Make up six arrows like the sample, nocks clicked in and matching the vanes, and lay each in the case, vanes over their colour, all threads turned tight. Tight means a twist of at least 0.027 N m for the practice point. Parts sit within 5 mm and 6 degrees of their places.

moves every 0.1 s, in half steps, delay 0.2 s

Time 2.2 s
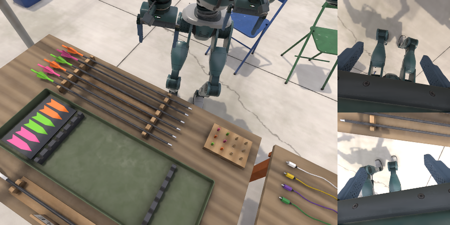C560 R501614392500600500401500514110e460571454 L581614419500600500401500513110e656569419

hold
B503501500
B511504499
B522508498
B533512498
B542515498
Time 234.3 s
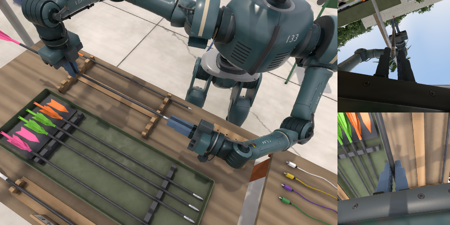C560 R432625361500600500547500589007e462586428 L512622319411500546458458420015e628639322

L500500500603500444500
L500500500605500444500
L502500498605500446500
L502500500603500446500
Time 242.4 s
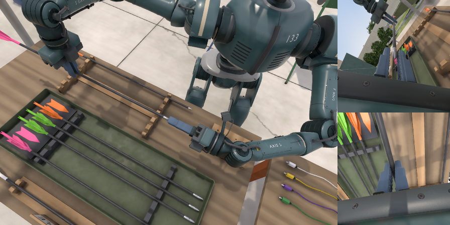C560 R432625361500600500547500589007e462586428 L512623319411500546521589540015e634622313

L502500500603500446500
L502500500603500446500
L500500500601502446500
L498498500603502444500
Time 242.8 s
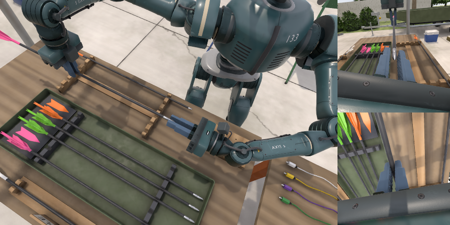C560 R432625361500600500547500589007e462586428 L512623319411500546545520587015e634615310

L500500500603500444500
L500500500601500446500
L500500500601500446500
L500500502603500446500
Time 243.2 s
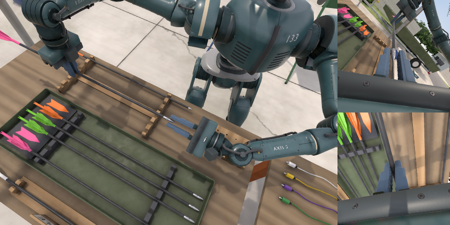C560 R432625361500600500547500589007e462586428 L512623319411500546535436568015e633607309

L500500502603502446500
L500500500595502449485
L500500500558500469500
L500500500519500489500
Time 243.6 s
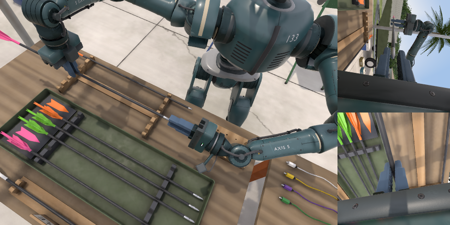C560 R432625361500600500547500589007e462586428 L512623319412500547499400498015e631600309

hold
hold
hold
L500500502457500523500
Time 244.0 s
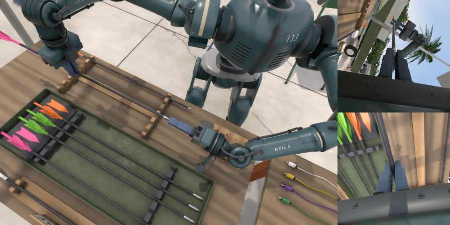C560 R432625361500600500547500588007e462586428 L512623319412500547485405472007e630597309

L500500502412500548500
L500500500399500556500
L500500500397500554500
L500500500397500554500
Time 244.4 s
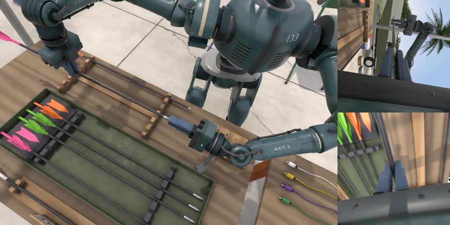C560 R432625361500600500546500589007e462586428 L513623319412500547508401515007e632600308

L500500500397500556500
L498500500397500556500
L500500500397500556500
L500500500399500554500
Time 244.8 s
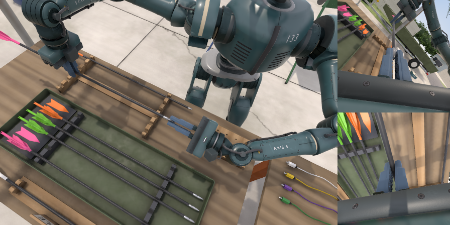C560 R432625361500600500547500588007e462586428 L512623319412500547541452578007e633608309

L500500500397500556500
L500500500397500556500e501530508
L498500500399500554500
L498500500397500556500
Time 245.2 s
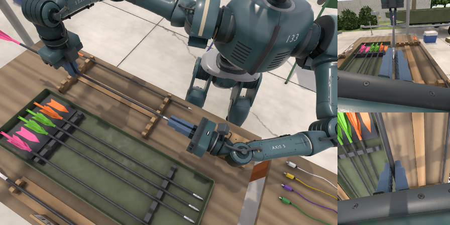C560 R432625361500600500547500588007e462586428 L512623319412500547543539582007e634616310

L500500500397500556500
L500500502399500554500
L500498502397500556500
L498500500397500556500
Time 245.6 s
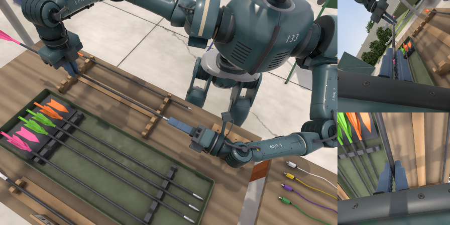C560 R432625361500600500547500588007e462586428 L512623319411500546513596525007e634623313

L498500500397500554500
L500500500397500556500
L500500502399500556500
L498500500399500554500
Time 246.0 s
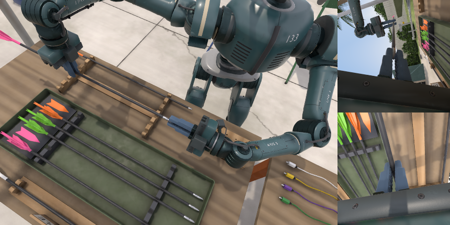C560 R432625361500600500547500588007e462586428 L512622319411500546473581448007e632630316

L498500500397500554500
L498500500397500556500
L498500500397500556500
L500500502397500556500
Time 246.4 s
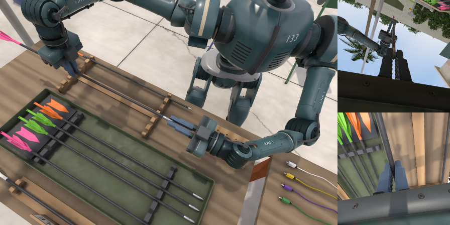C560 R432625361500600500547500588007e462586428 L512623319411500546454506412007e630636320

L500500502397500556500
L498500500397500556500
L498498500397500554500
L498500500397500554500
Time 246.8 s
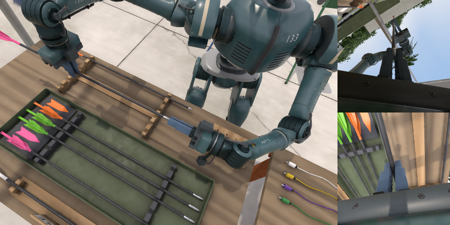C560 R432625361500600500546500589007e462586428 L512623319411500546469425441007e627641324

L500500502403500551510
L500500500442500531508
L500498500481500511500
L500500500
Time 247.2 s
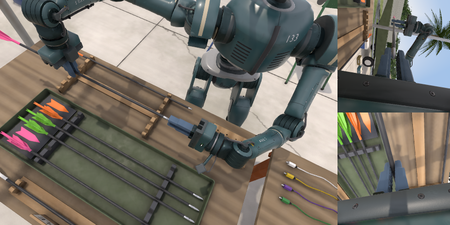C560 R432625361500600500547500589007e462586428 L512623319411500546504400508016e625643327

L500500500500500500500
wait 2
L500500500545500477500
L500500500588500452500
L500500500601500446500
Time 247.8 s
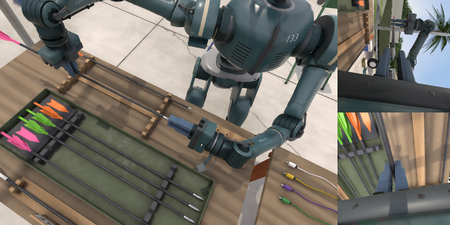C560 R432625361500600500547500589007e462586428 L512623319411500546506401512015e624644327

L500500500603500446500e515482481
L500502500605500444500
L500500500603500444500
L500500500603500446500
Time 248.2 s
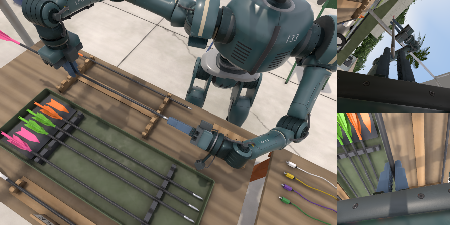C560 R432625361500600500547500589007e462586428 L512623319411500546470423443015e627641324

L500500500603500446500
L502500500603500444500
L502500500603500446500
L500498500603500446500
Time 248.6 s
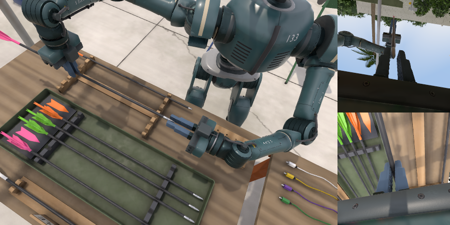C560 R432625361500600500547500589007e462586428 L512623319411500546454502411015e629637321

L500500500603500444500
L500500500603500444500
L500500500603500446500
L500500500603500446500
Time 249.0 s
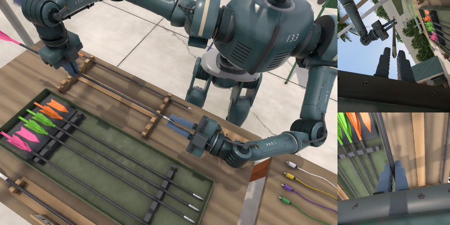C560 R432625361500600500547500589007e462586428 L512623319411500546472579446015e632631317

L500500500603500444500
L500500500603502444500
L500500500603500446500
L500500500603500446500
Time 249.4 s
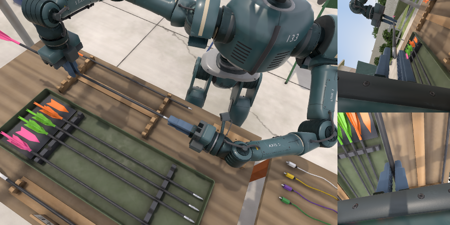C560 R432625361500600500547500589007e462586428 L512623319411500546512597522015e633625314

L500500500601500446500
L500500500601500444500
L500500500601502446500
L500500500603500446500
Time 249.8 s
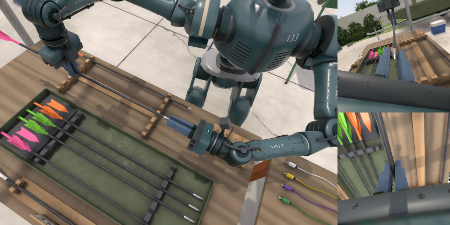C560 R432625361500600500547500589007e462586428 L512623319411500546542541581015e634618311

L500500500603500444500
L502500500603500444500
L500500500603500446500
L500500502603500446500
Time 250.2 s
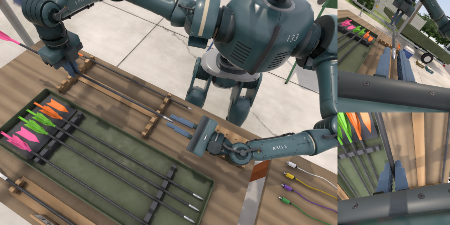C560 R432625361500600500547500589007e462586428 L512623319411500546541455579015e633610309

L500500500603502446500
L500500500603502446500
L500500500595500449495
L500498502558500469500
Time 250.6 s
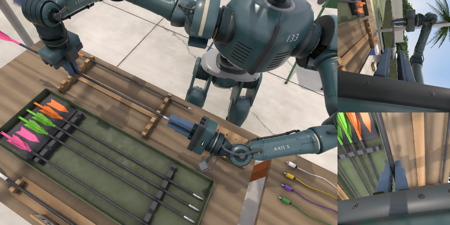C560 R432625361500600500547500589007e462586428 L512623319412500547510402518015e632602309

L500500500519500489495
hold
L500500500500500500500
L498500502500500500497
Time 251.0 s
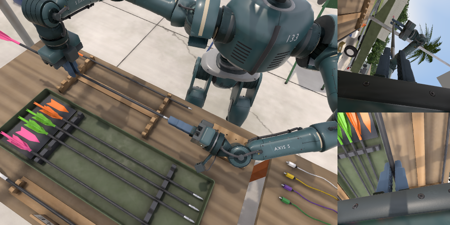C560 R432625361500600500547500589007e462586428 L512623319411500546485405472015e631598309

hold
L500500500
hold
L500500500500500500497
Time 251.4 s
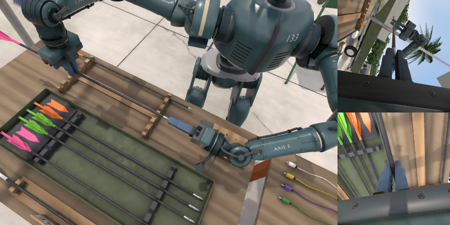C560 R432625361500600500547500589007e462586428 L512623319411500546485405472007e630598309

hold
hold
L500500500457500523500
L500500500414500545500
L500500500399500554500
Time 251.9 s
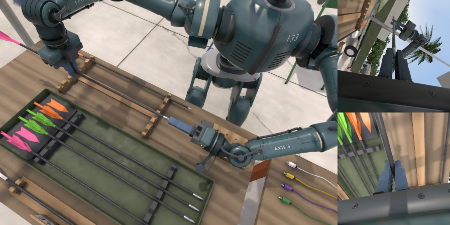C560 R432625361500600500547500589007e462586428 L512623319411500546485405472007e631598309

L500500500399500554500e508530501
L498500500399500554500
L498500500401500554500
L500500500399500554500
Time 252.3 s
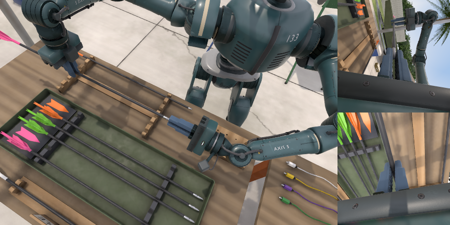C560 R432625361500600500547500588007e462586428 L512623319411500546522412542007e633604309

L500500500399500554500
L500500500399500554500
L500500500399500554500
L500500500401500554500
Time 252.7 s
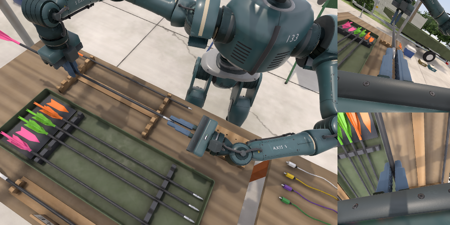C560 R432625361500600500547500588007e462586428 L512623319411500547546480587007e634612310

L498500502401500554500
L498500502401500554500
L498500500399500554500
L498500500399500554500
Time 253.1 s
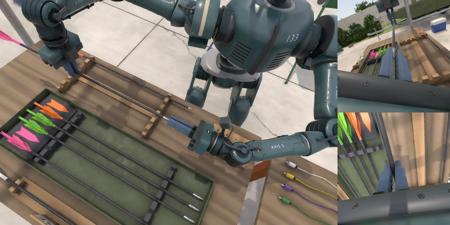C560 R432625361500600500547500588007e462586428 L512623319411500547536563569007e634620312

L500500502399500556500
L500500502401500554500
L498500500401500554500
L498500500399500554500
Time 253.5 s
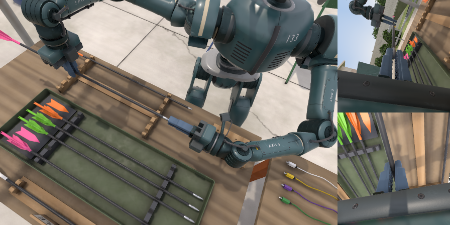C560 R432625361500600500547500588007e462586428 L512623319412500547500600501007e633627315

L498500500401500554500
L498498500401500554500e492520513
L498500502401500554500
L500500502399500556500
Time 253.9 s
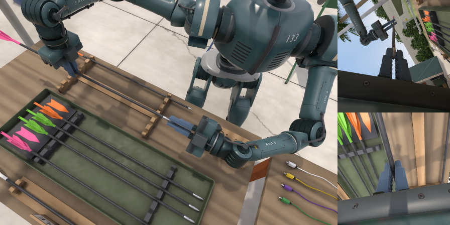C560 R432625361500600500547500588007e462586428 L512623319411500547465564432007e631633318

L500500500397500556500
L498500500399500554500
L498500500399500554500
L498500502399500554500
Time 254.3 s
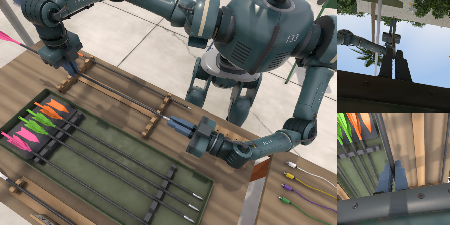C560 R432625361500600500547500588007e462586428 L512623319411500546454482413007e629638322

L498500500407500551500
L498500500442500531500
L498500500481500511500
L500498502
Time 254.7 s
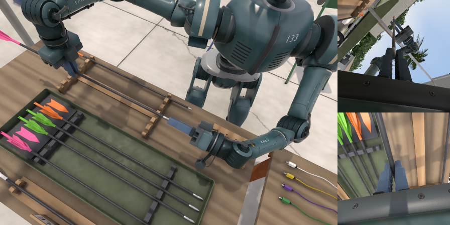C560 R432625361500600500547500588007e462586428 L512623319411500546476414455007e626642325

hold
L500500502500500500513
hold
hold
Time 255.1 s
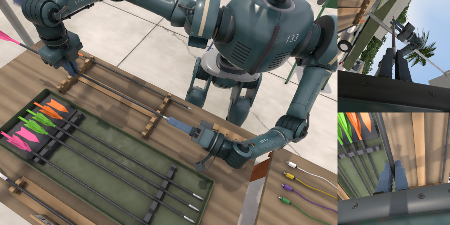C560 R432625361500600500547500588007e462586428 L512623319411500546480410462007e626642326

L500500498
L502500498
L509500495
L523500488
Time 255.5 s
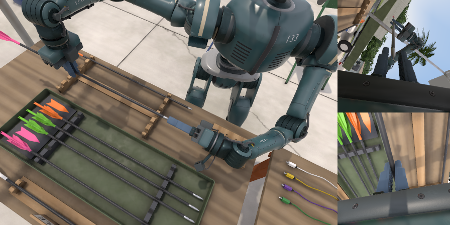C560 R432625361500600500546500589007e462586428 L512623319411500546480410462020e626642326

L540504482497500496500
R500500500500502500500 L558512479491500491500
R500500500500510500500 L569528486479502479500
R500498500500522500500 L572546497466504463500
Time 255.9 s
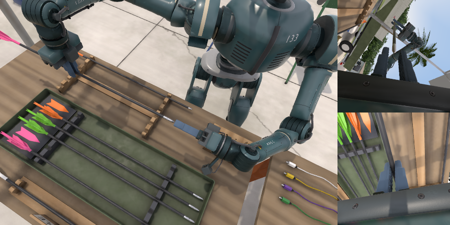C560 R432625361500600500547500588007e462586428 L519623316411502546478409464020e630643325

R500498500500540500500 L578560508454506450500
R500500500500556500500 L583570514447508443500
R500500500500564500500 L585574515446512439500
R500500500500568500500 L585572513448514437500
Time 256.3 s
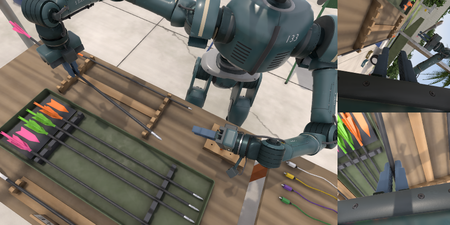C560 R432625361500600500566500575007e462586428 L536635317420542543450414491020e646635317

R500500500500570498500 L589570513448518435500
R500500500500568498500 L591566510452520435500
R500500500500570500500e497504496 L590562509456520436500
R500500500502570500500 L582554510462518439500
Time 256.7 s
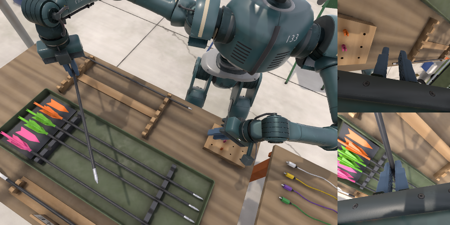C560 R432625361500600500595500531007e462585428 L555650320456587523417451528020e653619310

R500500500502570500500 L562538507473514454500
R498502500500570500500 L537522504483510470500
R500500500500570500500 L519510503492506485500
R500500500500570500500
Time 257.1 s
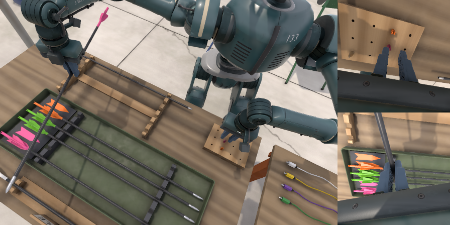C560 R432625361500600500597500477007e462585428 L571661321496600502411496545020e648609308

R500500500500568500500
R500498500500570500500
R500498500500570500500
R500500500500570500500e500504502
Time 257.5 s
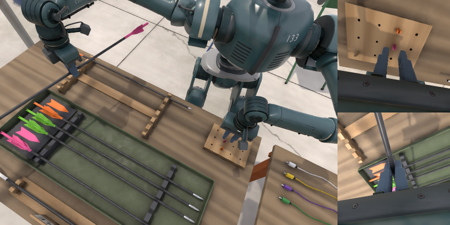C560 R432625361500600500571500430007e462584428 L573661321500600499412500547020e647608308

R500500500500570500500
R502500500502570500500
R502500500502570500500
R500500500500570500500
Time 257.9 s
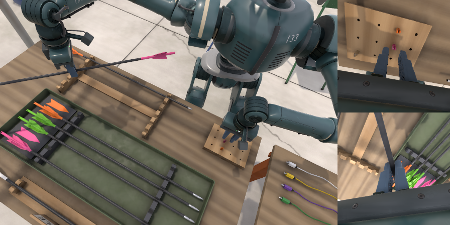C560 R432625361500600500525500403007e462584428 L573661321500600500411500547020e647608308

R498500500500566500500
R500500500500562500500
R500500500500548500500
R500500500500530500500
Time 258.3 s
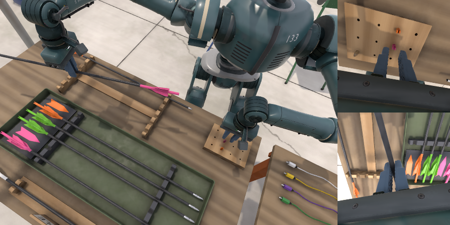C560 R432625361500600500472500404007e463583428 L573661321500600500411500547020e647608308

R500500500500514500500
hold
hold
R500500500500500500500 L500506500
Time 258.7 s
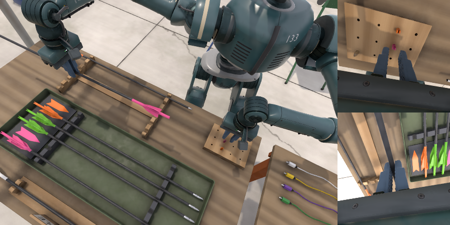C560 R432625361500600500454500411007e463583428 L573661321500600500411500547020e647608308

L498512500
L498520500
L500528500
L500528500
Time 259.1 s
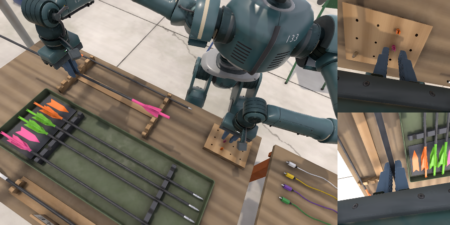C560 R432625361500600500454500411007e463583428 L572663322500600500411500547020e647609308

L500526502
L500520500
L500512500
L500506500
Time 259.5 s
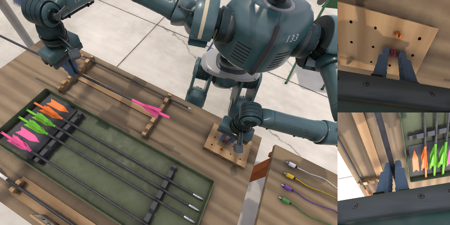C560 R432625361500600500454500411007e463583428 L573669322500600500412500547020e646612308

hold
hold
L500500500500500500480
hold
hold
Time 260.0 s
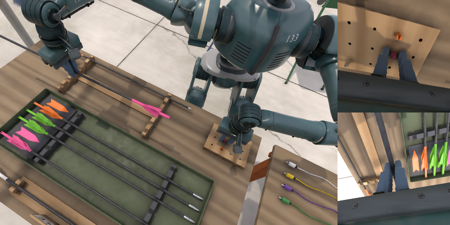C560 R432625361500600500454500411007e463583428 L573670322500600500412500547020e647613308

hold
hold
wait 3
L500492500
L500482500
